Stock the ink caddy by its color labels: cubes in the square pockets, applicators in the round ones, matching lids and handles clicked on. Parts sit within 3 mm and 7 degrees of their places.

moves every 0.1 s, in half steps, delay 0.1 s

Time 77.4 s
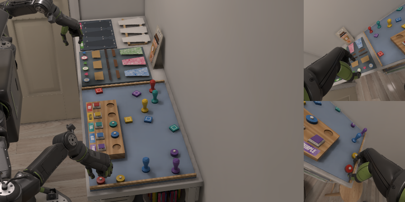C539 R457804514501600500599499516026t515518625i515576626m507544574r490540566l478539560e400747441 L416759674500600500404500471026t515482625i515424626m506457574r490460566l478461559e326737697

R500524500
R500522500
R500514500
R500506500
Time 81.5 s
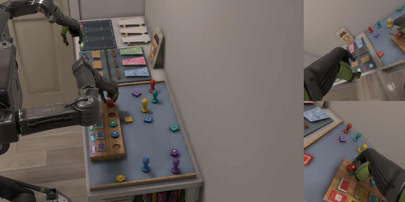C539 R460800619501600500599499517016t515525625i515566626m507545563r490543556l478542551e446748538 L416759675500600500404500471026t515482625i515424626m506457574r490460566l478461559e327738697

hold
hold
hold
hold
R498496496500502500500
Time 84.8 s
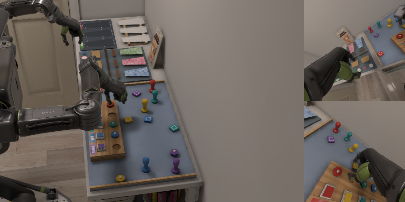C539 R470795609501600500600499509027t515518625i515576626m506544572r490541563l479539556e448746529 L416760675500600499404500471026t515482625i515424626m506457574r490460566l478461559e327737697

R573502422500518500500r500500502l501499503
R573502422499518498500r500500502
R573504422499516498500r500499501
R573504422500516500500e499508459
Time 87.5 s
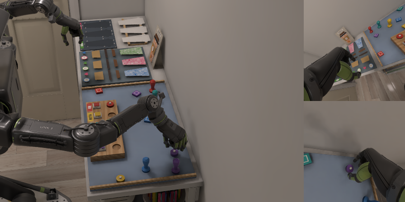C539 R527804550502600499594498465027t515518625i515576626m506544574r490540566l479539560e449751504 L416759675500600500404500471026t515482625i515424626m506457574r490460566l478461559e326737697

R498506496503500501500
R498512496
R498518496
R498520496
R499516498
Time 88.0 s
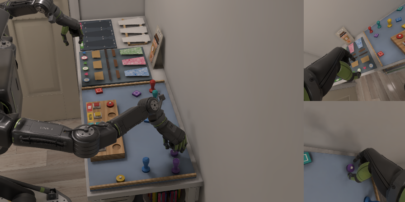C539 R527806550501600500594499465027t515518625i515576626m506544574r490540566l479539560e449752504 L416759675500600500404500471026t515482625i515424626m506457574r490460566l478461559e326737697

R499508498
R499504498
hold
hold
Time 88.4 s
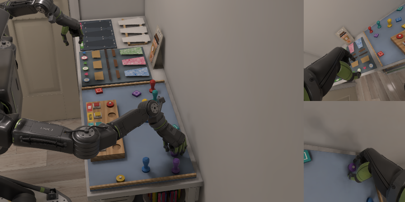C539 R527809550501600500594499465027t515518625i515576626m506544574r490540566l479539560e448753504 L416759675500600500404500471026t515482625i515424626m506457574r490460566l478461559e326737697

hold
Rt500512500i500487500
hold
Rt500512500i500487500
Rt500502499i500495498
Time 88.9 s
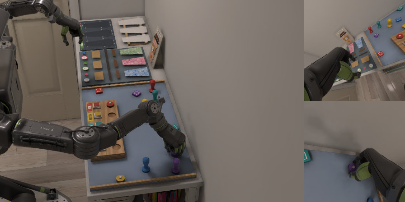C539 R527809550501600500594499465016t515525625i515568626m506544574r490540566l479539560e448753504 L416759675500600500404500471026t515482625i515424626m506457574r490460566l478461559e326737697

Rt500508497i501489496m500500498r500500499l500501499
Rt501513496i502485495m500500497r500500497l500500497
R495492498t501517496i502485496m500500497l501500497
R490480498m500500497r500500497l501500497
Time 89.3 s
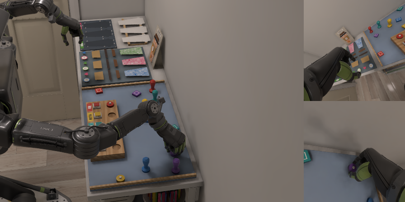C539 R527809550501600500594499465016t515524624i515566625m506544572r490540565l479539558e448753504 L416759675500600500404500471026t515482625i515424626m506457574r490460566l478461559e326737697

R473472499m500500497r500500497l501501497
R448472501m500500497
R423474503m500500497r500500497l500500498
R403478503m500500497r500500497l500500498
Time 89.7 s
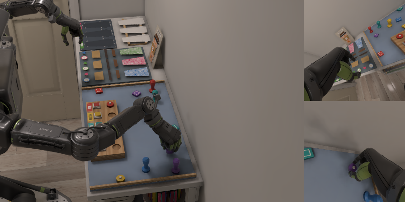C539 R521805550501600500594499465015t515525625i515566626m506544569r491540561l479540555e448751499 L416760675500600499404500471026t515482625i515424626m506457574r490460566l478461559e326737697

R392482504
R391486504m500500497r499501498l500501498
R391488504
R389488505
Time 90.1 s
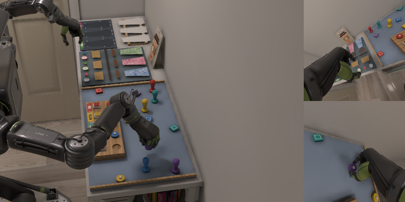C539 R499801552502600501594498465015t515525625i515566626m506544565r490540558l479540552e445749489 L416759675500600500404500471026t515482625i515424626m506457574r490460566l478461559e326737697

R395490505498500501500m500501498r500501499l500501499
R409494503
R429498503
R452502501r500502499e502494504
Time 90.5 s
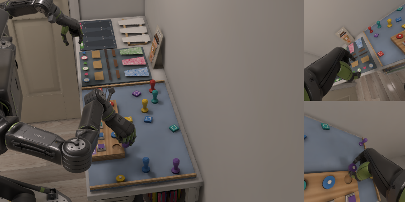C539 R477799553503600500594498465016t515525625i515566626m506545563r490541557l478541551e444749485 L416759675500600499404500471026t515482625i515424626m506457574r490460566l478461559e326737697

R474504500e502488505
R489502500e502484505
R494500501e502490504
Re501496502
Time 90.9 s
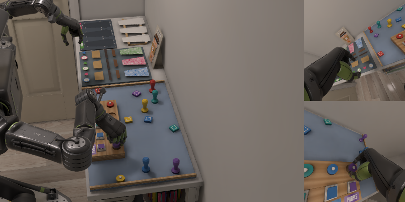C539 R470800553502600500594498465016t515525625i515566626m506545562r490543556l478541551e444747486 L416759675500600500404500472026t515482625i515424626m506457574r490460566l478461559e326737697

hold
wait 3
R501500497
hold
hold
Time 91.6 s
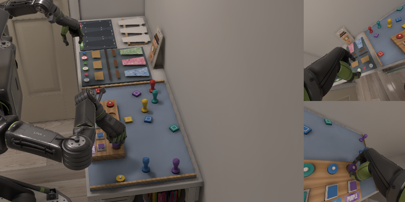C539 R470800554502600500594498465016t515525625i515566626m506545562r490543556l478541551e444747486 L416759675500600500404500471026t515482625i515424626m506457574r490460566l478461559e326737697

hold
R501502497
R501506497
R501508497
R499506498
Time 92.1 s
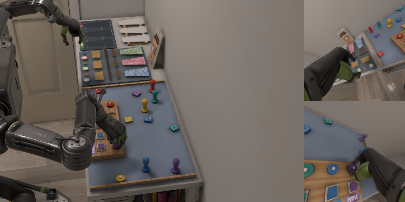C539 R470801553502600500594498465016t515525625i515566626m506545562r490543556l478541551e444747486 L416759675500600500404500471026t515482625i515424626m506457574r490460566l478461559e326737697

R499508498
R499508498
R499506498
R499506498
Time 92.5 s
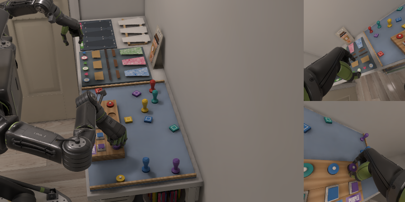C539 R470803553502600500594498465016t515525625i515566626m506545562r490543556l478541551e444748486 L416759675500600500404500471026t515482625i515424626m506457574r490460566l478461559e326737697

hold
hold
hold
Rt500508498i501492498
R499500498t500501500i500500501
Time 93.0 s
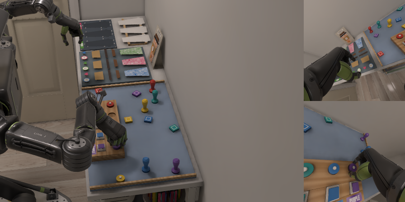C539 R470803553502600500594499465016t515525625i515566626m506545562r490543556l478541551e444748486 L416759675500600500404500471026t515482625i515424626m506457574r490460566l478461559e326737697

R499498498t500498500i500502500
R498494496t500496500i500504500
R499486494500498500500t500492500i500510499m500500502r500499502l500499501
R501476487500496500500i500508499m500499506r500497503l501497503
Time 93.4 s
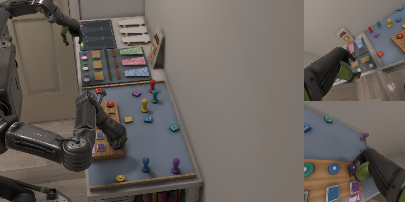C539 R470803553501600500594498465020t515522625i515569626m506545562r490543556l478541551e444748486 L416759675500600500404500471026t515482625i515424626m506457574r490460566l478461559e326737697

R504474465500488500500t500498500i500504500m500500507r500499505l500498505
R507480442500478500500m500500506r500499504
R509488422502468499500m500500505l500500502
R511496410502464499500m500499504r500500502l501500502
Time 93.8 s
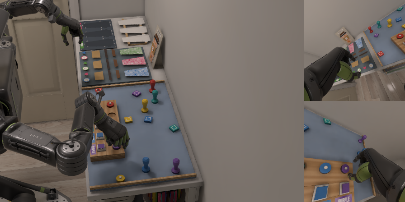C539 R471799546501600500596499474028t515517625i515576626m506545569r490541561l478539555e440745477 L416760675500600499404500471026t515482625i515424626m506457574r490460566l478461559e326737697

R512502407500464500500m500499503r500500502
R511506410500464500500r500500502
R510510419500466500500r500500502l500500502
R510516432500472500500m500500501r500500502
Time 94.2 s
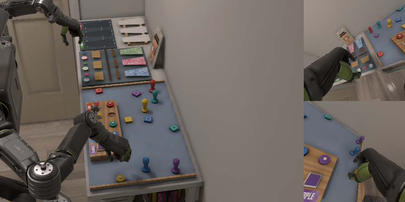C539 R474799527501600500600499501027t515518625i515576626m506543574r490541563l479539557e422745454 L416759674500600500404500471026t515482625i515424626m506457574r490460566l478461559e326737697

R505520456500482500500r500500502
R503520477500490500500l500500501
R502514490
hold
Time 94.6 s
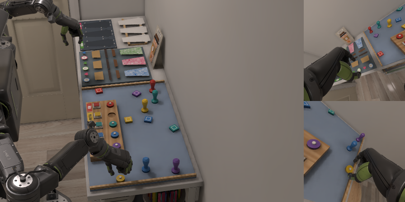C539 R475803516501600501599499516026t515518625i515576626m506543574r490541565l479539559e412746446 L416759674500600500404500471026t515482625i515424626m506457574r490460566l478461559e326737697

R499500498
hold
hold
hold
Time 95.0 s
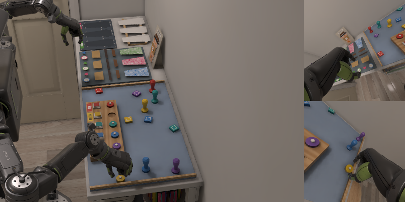C539 R475804516501600500599499516026t515518625i515576626m506543574r490541566l478539559e411746446 L416759674500600500404500471026t515482625i515424626m506457574r490460566l478461559e326737697

hold
hold
R501500502
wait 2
R500498500
hold
R500500500
R500506500
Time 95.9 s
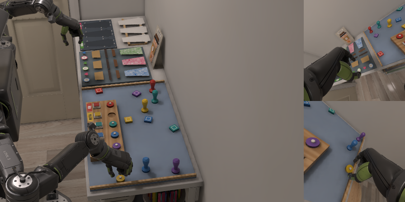C539 R475804516501600500599499516026t515518625i515576626m506543574r490541566l478539559e411746446 L416759674500600500404500471026t515482625i515424626m506457574r490460566l478461559e326737697

R498512501498500501500
R498518501
R499522498
R499518498
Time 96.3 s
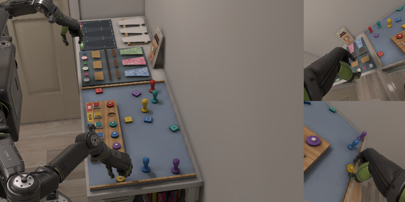C539 R475806516501600500599499516026t515518625i515576626m506543574r490541566l478539559e412747447 L416759674500600500404500471026t515482625i515424626m506457574r490460566l478461559e326737697

R500510500
hold
hold
hold
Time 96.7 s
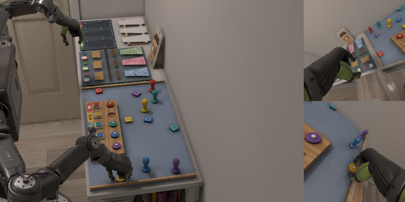C539 R475809516501600500599499516026t515518625i515576626m506543574r490541566l478539559e412748447 L416759674500600500404500471026t515482625i515424626m506457574r490460566l478461559e326737697

R499500498t501513500i501486500
hold
Rt500512499i500490499
Rt500503499i500494498
Rt500508498i501489497m500500498r500500499l501501499
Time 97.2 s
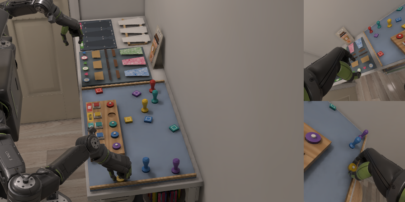C539 R475809516501600500599499516015t515525625i515568627m507543574r490541566l478539559e412748447 L416759674500600500404500471026t515482625i515424626m506457574r490460566l478461559e326737697

Rt501513496i503483495m500500497r500500497l501500497
R500492500t502516495i503483495m500500497l501500497
R500480500m500500497r500500497l501500497
R500464504500498500500t501516496i502485496m500500497r500500497l501500498
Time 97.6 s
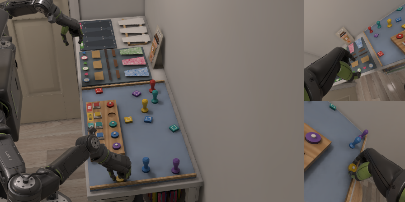C539 R475809516501600500599499516015t515525625i515566626m507544572r490541563l479539557e412747447 L416759674500600500404500471026t515482625i515424626m506457574r490460566l478461559e326737697

R498452514500496500500t501515496m500500497l500500498
R495452539500494500500m500500497r500500497l500500498
R490466572500488500500e547484532 Le502500499
R488478593500484500500i502484495m500500497r499501497l500501498
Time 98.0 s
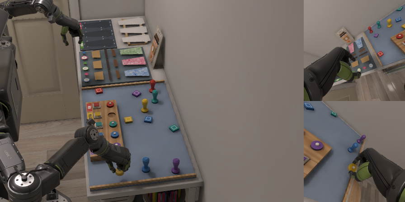C539 R474800520501600500598499519015t515525624i515566626m507544568r491541560l479539554e414745448 L416759674500600500404500471026t515482625i515424626m506457574r490460566l478461559e326737697

R486484598500482500500
R484488599500482500500m500500497l500501498
R484490599500484500500r500501498l500501499
R486490598502484499500
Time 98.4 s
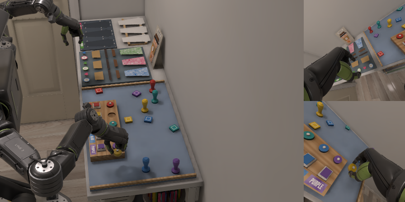C539 R471796541501600499595499531015t515525624i515566626m507544565r490541557l479540552e428743460 L416759675500600500404500471026t515482625i515424626m506457574r490460566l478461559e326737697

R485492596502482499500m500501499r500501499l500501499
R485494596500482500500e549492577
R485494596500482500500e544488581
R485494596502482499500
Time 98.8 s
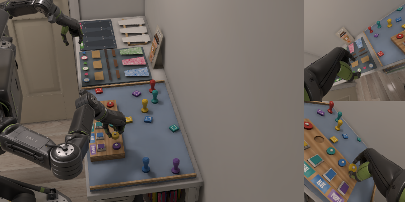C539 R468795563501600500590499544015t515525624i515566626m507545563r490542556l478542551e440742476 L416759675500600500404500471026t515482625i515424626m506457574r490460566l478461559e326737697

R484496597502484499500
R485496596500484500500
R485500596500482500500
R487504589502484499500
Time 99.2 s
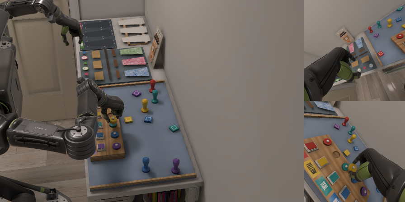C539 R465794588501600499583499556015t515525624i515566626m507545563r490542556l478542551e448742500 L416759675500600500404500471026t515482625i515424626m506457574r490460566l478461559e327737697

R487510575502486499500
R489516551502490499500
R495522519
R499518503
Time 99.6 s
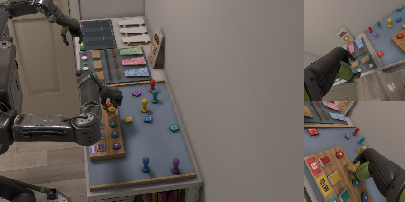C539 R463797602501600500577499563015t515525624i515566626m507545563r490542556l478542551e450743510 L416760675500600500404500471026t515482625i515424626m506457574r490460566l478461559e327737697

R499510498
hold
hold
R499498498
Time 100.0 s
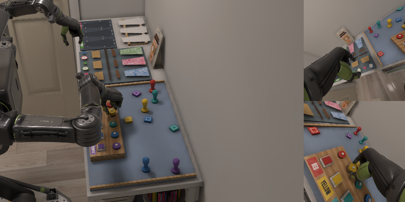C539 R463800603502600500577499564015t515525624i515566626m507545563r490542556l478542551e450745510 L416759674500600500404500472026t515482625i515424626m506457574r490460566l478461559e327737697

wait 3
R498498496
R498496495
hold
hold
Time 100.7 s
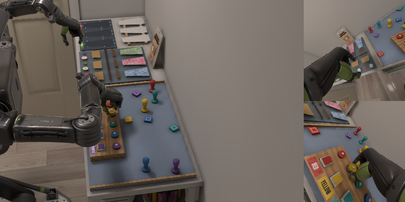C539 R463800602502600500577499564015t515525624i515566626m507545563r490542556l478542551e450745510 L416759675500600500404500471026t515482625i515424626m506457574r490460566l478461559e327737697

hold
R497504499501500502500
R497508499502500504500
R497510499
R499508498501500502500
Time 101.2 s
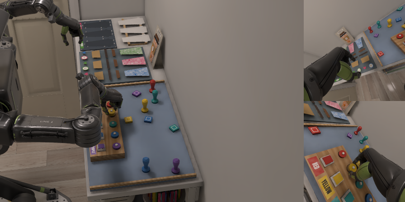C539 R462801602500600501577499564015t515525624i515566626m507545563r490542556l478542551e450746510 L416759675500600500404500471026t515482625i515424626m506457574r490460566l478461559e327737697

R499506498
R499506498
R499506498
hold
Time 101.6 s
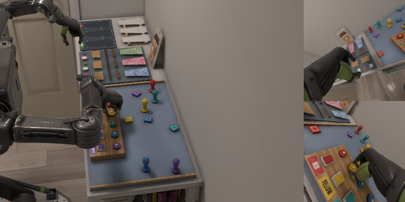C539 R462803603499600501577500564015t515525624i515566626m507545563r490542556l478542551e450747510 L416759675500600500404500471026t515482625i515424626m506457574r490460566l478461559e327737697

R498502496
hold
hold
R499498498
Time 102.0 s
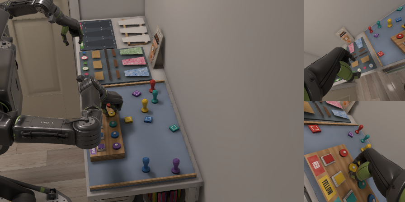C539 R462803602499600501577500564015t515525624i515566626m507545563r490542556l478542551e450747510 L416759675500600500404500471026t515482625i515424626m506457574r490460566l478461559e327737697

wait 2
R499496498t500508498i501492498
Rt500501500i500499500
R499496498t500498500i500502500
R499494498t500496500i500504500
R501486497t500492500i500509500m500499503r500499502l500499501
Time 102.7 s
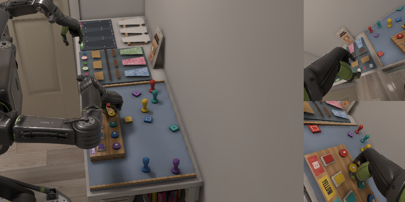C539 R462803602499600501577500563018t515523624i515567626m507545563r490542556l478542551e450747510 L416759675500600500404500471026t515482625i515424626m506457574r490460566l478461559e327737697

R509478496499502498500m500499506r500497503l501497503
R531476491496502495500t500498500r500499506l501498505
R553480487493502494500i500501500m499500506r500499504
R573484483490502493500m499500505r500500503l500500502
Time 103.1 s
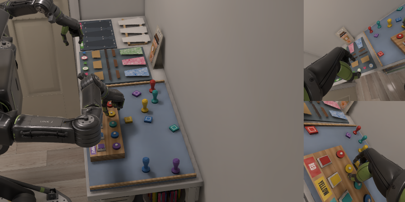C539 R465800602501600499578500563028t515517624i515576626m507544568r490540560l479539554e450745510 L416759675500600500404500471026t515482625i515424626m506457574r490460566l478461559e327737697

R585490480487504490500m500500504r500500502l500500502
R591492479487504490500r500500502
R591496479489504490500m500500501r500500502
R591500478488504488500m500500501r500500502l501500502
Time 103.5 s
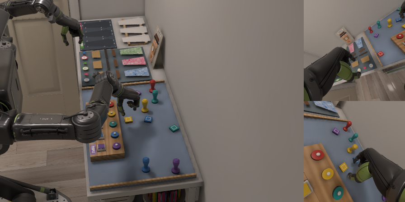C539 R484797598507599490579501561027t515518624i515576626m506543573r490540563l478539557e450742511 L416759675500600500404500471026t515482625i515424626m506457574r490460566l478461559e327737697

R589500478486504489500r500500502
R590502480489504490500r500500502
R590506480489502490500l500500501
R589510478488502488500
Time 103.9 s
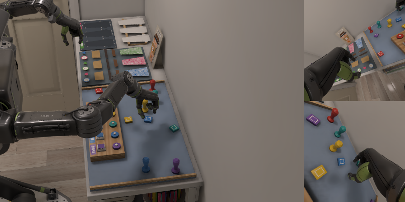C539 R505798593514597481581500558027t515518624i515576626m506543574r490540566l479539559e450742517 L416759675500600500404500471026t515482625i515424626m506457574r490460566l478461559e327737697

R587514479488504488500
R575522482490504491500
R558526488492502492500
R534526492495500493500
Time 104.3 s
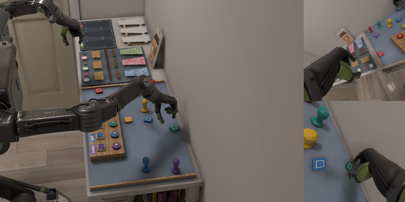C539 R524801589519594472583500556027t515518624i515576626m506543574r490540566l479539559e448745528 L416759675500600500404500471026t515482625i515424626m506457574r490460566l478461559e327737697

R513522494
R503514497
R499506498
hold
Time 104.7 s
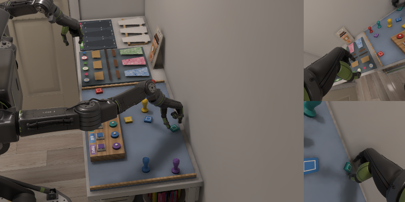C539 R529806588522593469583499556027t515518624i515576626m506543574r490540566l479539559e447749533 L416759675500600500404500471026t515482625i515424626m506457574r490460566l478461559e327737697

hold
hold
R499502498500504500500
R497510499501506497500
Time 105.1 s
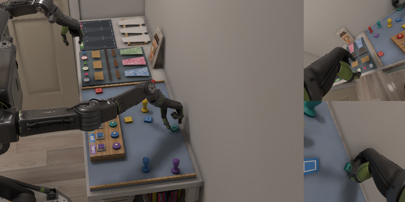C539 R529806588522593469583499556027t515518624i515576626m506543574r490540566l479539559e447749533 L416759675500600500404500471026t515482625i515424626m506457574r490460566l478461559e327737697

R496516500
R497516499
R499512498e496518506
R499506498e498518505
